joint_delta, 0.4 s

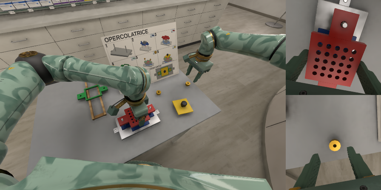R joints 101 30 -110 68 -105 89 -111, 592 -236 79, -1 0 -100, 86 51 0, 52. L joints 86 23 -92 123 115 -111 77, 334 49 81, 0 1 -100, 86 51 0, 88. Torso joints 331. Base. Camera 141 6 497, 58 5 -81, 8 -100 0

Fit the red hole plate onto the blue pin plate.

L488500495496483504494489 B500500500
